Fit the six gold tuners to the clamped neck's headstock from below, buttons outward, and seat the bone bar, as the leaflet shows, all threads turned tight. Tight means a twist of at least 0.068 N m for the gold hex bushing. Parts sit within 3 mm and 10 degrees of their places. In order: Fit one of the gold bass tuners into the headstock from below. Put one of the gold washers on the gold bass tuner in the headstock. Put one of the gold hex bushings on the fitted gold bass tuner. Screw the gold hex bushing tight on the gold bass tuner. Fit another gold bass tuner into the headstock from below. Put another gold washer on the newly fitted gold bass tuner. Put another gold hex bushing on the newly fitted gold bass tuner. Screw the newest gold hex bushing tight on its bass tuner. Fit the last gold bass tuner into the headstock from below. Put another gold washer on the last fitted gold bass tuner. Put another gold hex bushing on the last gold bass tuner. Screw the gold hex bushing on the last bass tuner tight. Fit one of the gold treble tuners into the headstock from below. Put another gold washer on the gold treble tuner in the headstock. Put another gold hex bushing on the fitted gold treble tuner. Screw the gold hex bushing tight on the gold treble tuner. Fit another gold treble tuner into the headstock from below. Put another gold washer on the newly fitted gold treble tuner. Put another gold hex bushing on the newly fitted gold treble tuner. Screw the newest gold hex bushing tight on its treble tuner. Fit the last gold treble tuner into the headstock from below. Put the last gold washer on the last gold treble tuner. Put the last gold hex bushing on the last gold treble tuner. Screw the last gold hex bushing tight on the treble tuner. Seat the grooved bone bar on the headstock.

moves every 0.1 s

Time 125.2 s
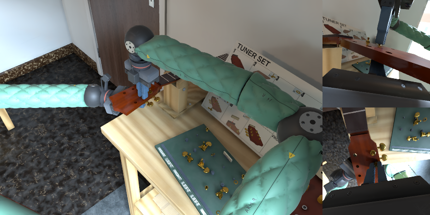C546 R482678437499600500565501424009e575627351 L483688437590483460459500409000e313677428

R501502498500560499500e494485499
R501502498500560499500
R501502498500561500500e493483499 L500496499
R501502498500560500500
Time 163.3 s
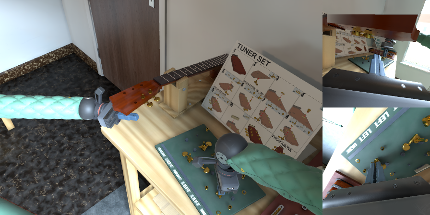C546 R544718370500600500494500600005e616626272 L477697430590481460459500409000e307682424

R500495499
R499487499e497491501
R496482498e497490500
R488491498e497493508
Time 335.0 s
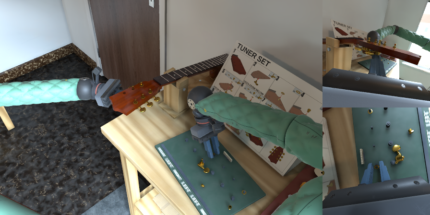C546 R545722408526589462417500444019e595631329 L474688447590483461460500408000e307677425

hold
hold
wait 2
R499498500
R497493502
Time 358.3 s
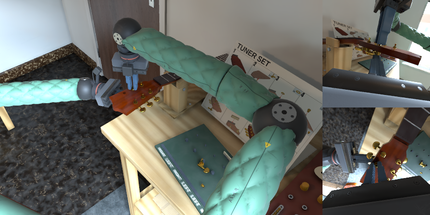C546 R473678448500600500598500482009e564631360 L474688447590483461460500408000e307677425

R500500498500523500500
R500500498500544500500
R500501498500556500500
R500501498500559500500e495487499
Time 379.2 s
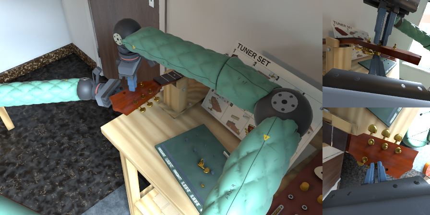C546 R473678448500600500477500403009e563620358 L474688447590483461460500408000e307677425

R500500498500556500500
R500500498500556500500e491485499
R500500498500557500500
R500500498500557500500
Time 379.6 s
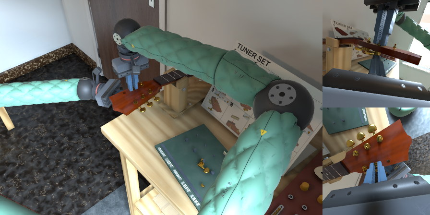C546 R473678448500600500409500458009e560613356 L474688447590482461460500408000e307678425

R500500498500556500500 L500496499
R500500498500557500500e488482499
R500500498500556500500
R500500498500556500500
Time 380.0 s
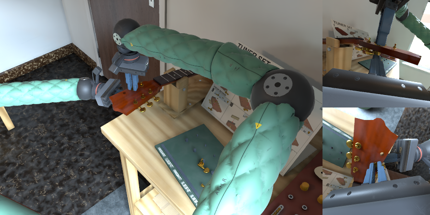C546 R473678448500600500404500527009e557605354 L474688447590483461460500408000e307677425

R500500498500556500500e485482499
R500500498499556500500
R500500498500556500500 L501497498
R500500498500555500500
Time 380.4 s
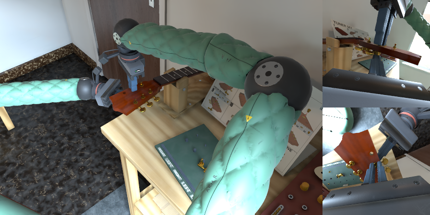C546 R473678448500600500462500593009e552595351 L474688447590483461460500408000e307677425

R500500498500556500500e479479498
R500500498499556500500
R500500498500555500500
R500500498500540500500
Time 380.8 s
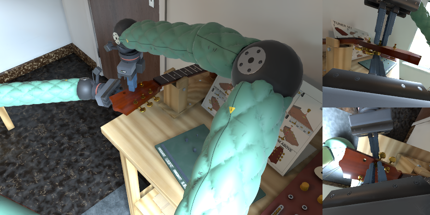C546 R473678448500600500539500592009e543585349 L474688447590483461460500408000e307677425

R500500498500518500500
hold
hold
R500500498500475500510
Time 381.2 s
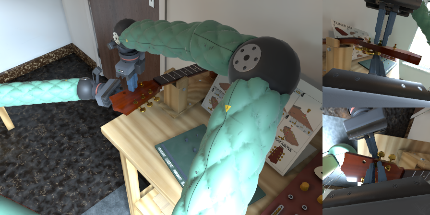C546 R473678448500600500546500589009e541583348 L474688447590483461460500408000e308677425

R500500498500451500507
R500500498500440500500
R501500499500439500500
R501500499500438500500e516531512 L500496498
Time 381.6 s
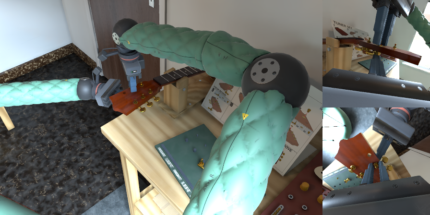C546 R473678448500600500462501592016e550593351 L474688447590483461460500408000e307677425

R501500498500439501500
R500500498500438501500
R501500498500440500500e511528511
R500500499501440500500
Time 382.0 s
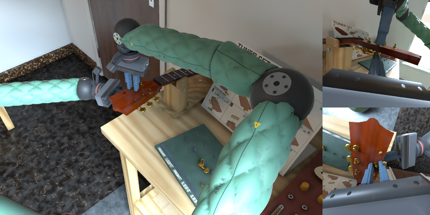C546 R474678448500600499404501530016e556604354 L474688447590483461460500408000e307677425

R499500498501439500500
R500500498500441500500e506525509 L501497498
R501500498500442500500
R501500499500442500500
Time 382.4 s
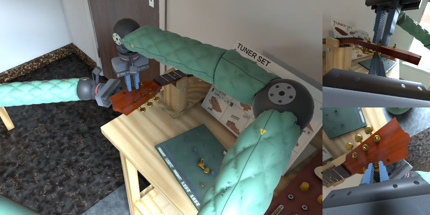C546 R473678448500600500415500448016e560612356 L474688447590483461460500408000e307677425

R501500499500441500500e504523508
R500500498500442500500
R500500498500442500500
R500500498500442501500e502520507
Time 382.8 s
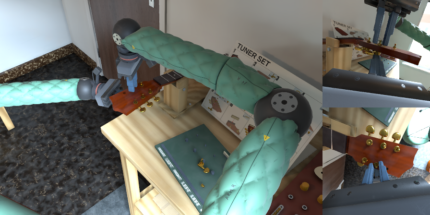C546 R473678448500600500481500402016e563621358 L474688447590483461460500408000e307677425

R500500499500442501500
R500500498500442500500
R500501498500442500500
R500501498500442500500e500517506
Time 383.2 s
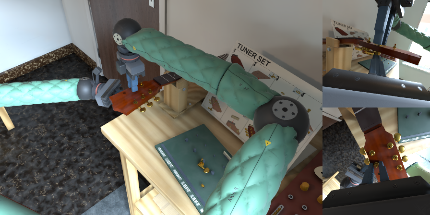C546 R473678448500600500560500420016e564628360 L474688447590483461460500408000e307678425

R501500499500443500500
R500499499501442500500
R500500498500441500500e498515506
R500501498500451500500
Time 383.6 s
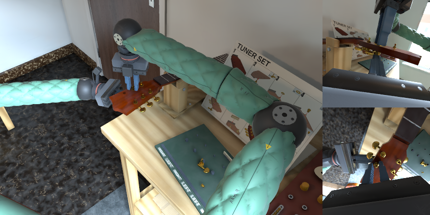C546 R473678448500600500598500480016e565633361 L474688447590483461460500408000e307677425

R500500498500472500500
L501496498
hold
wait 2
R501500499500500500484
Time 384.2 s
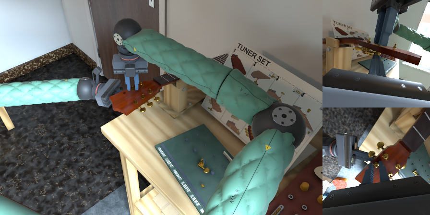C546 R473678448500600500600500505016e565634361 L474688447590483461460500408000e307677425

hold
L500497499
hold
R500500498501502500500
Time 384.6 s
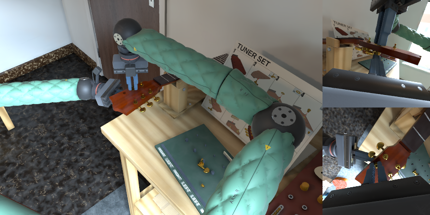C546 R473678448500600500600500505009e565634361 L474688447590483461460500408000e307677425

R500500498500519500500 L501497498
R500500498500541500500
R500500498500554500500e496490500
R500500498500558500500
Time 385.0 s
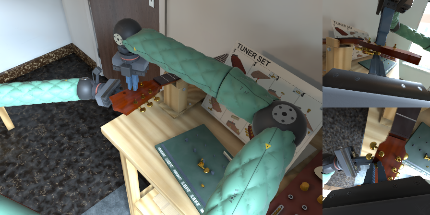C546 R473678448500600500591500457009e565631360 L474688447590483461460500408000e307677425

R500500498500558500500
R500500498500558500500e495488499
R500500498500558500500
R500500498500558500500
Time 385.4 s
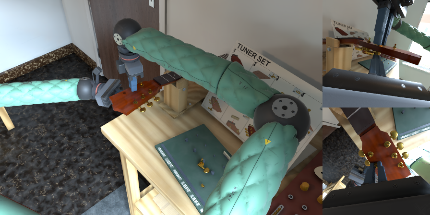C546 R474678448500600500529500404009e564625359 L474688447590483461460500408000e307678425

R500499498500558500500
R500499498501557500500e493485499 L501496498
R500499498501559500500
R500499499500560500500
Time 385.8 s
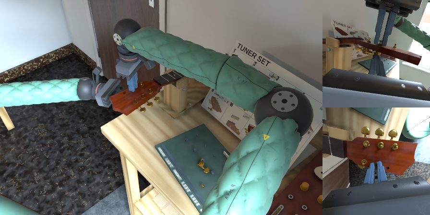C546 R473678448500600500458500409009e562618357 L474688447590483461460500408000e307678425

R500499499500558500500e491485500
R500499499500558500500
R500499499501558500500 L500497498
R500499499500559500500e489482498
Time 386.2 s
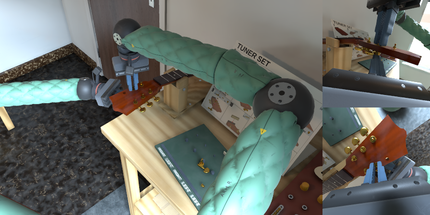C546 R473678447500600500402500480009e560611356 L474688447590483461460500408000e307677425

R500499499500559500500
R500499499500559500500 L501497499
R500499499500558499500
R501499499500558499500e483479498
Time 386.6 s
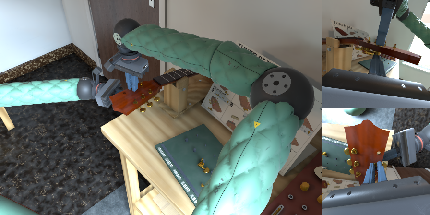C546 R473678447499600499414500551009e555602353 L474688447590483461460500408000e307677425

R501499499500549499500
R501499499501538500500
R501499499501531500500
R501499499500529500500
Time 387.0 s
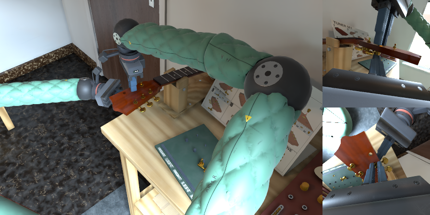C546 R473678448499600500468500595009e551595351 L474688447590483461460500408000e307678425

R501499499500523499500
R501499499500515499500
R500500498500497500500
R500500498500493501500
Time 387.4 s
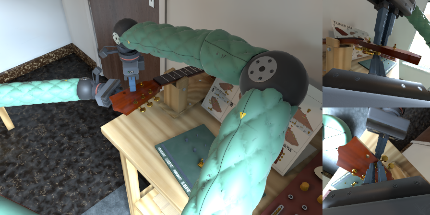C546 R473678448500600499486501599009e549592351 L474688447590483461460500408000e308678425

hold
hold
hold
R501500498500512500500
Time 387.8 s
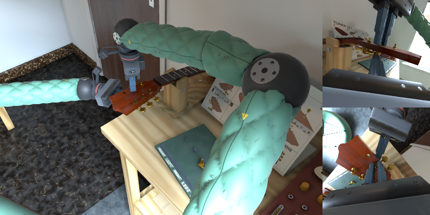C546 R473678448499600499483501599009e550593351 L474688447590483461460500408000e307678425

R501500498500524500500
R500500498500531500500
R500500498500529500500 L501496498
R501500498500519500500
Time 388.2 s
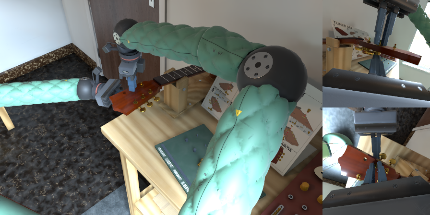C546 R473678448499600500524500597009e546588349 L474688447590483461460500408000e307678425

hold
hold
hold
R500500498500522499500
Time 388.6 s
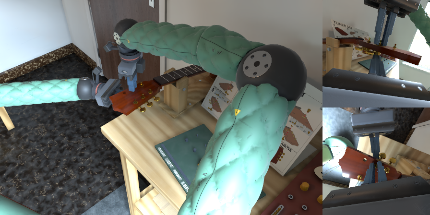C546 R473678448499600500529500596009e546588349 L474687447590483461460500408000e307677425

R500500498500540499500
R500500498500533500500 L500497498
R501500498500514500500
hold
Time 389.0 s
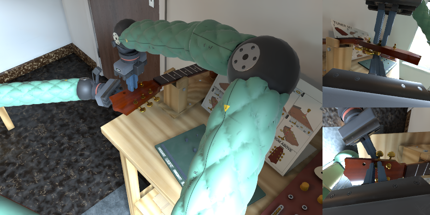C546 R473678448499600501562500578009e541582347 L474688447590483461460500408000e307677425

hold
R500500498500500500522
hold
hold
hold
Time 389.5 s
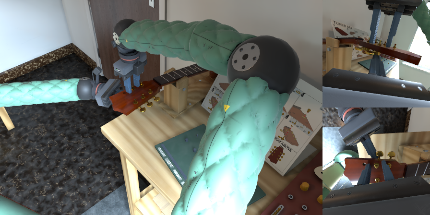C546 R473678448499600500562500578031e541582348 L474688447590483461460500408000e308678425

hold
R501497498 L501499499
R502493497 L500502498
R508487491500498500500 L500507498
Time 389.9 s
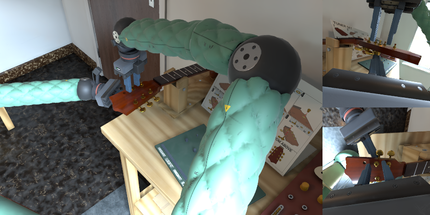C546 R474676447499600500562500578031e541582347 L474688447590482461460500408000e308678425

R516485483500496500500 L499513497
R530489470500494500500 L496516495
R541498459500492500500 L491515492
R547508455500490500500e542500466 L487513490500501500500
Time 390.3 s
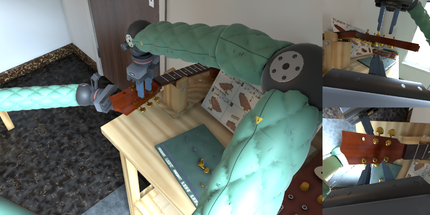C546 R487673434499600501554500584031e552579336 L471693445590481461460500408000e306681423

R548516456500490500500 L486512489
R547523459499490500500 L488510491
R546528462499490500500 L493506493
R546533463499490499500 L497502496
